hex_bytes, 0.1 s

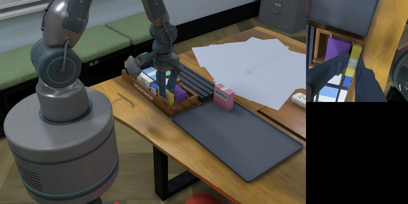R 17 712 1064, -1 100 0, -83 -1 -56, 20. Base. Camera 1556, -2 58 82, 100 3 0

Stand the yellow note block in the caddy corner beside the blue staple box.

8008008008008008009BE800800800
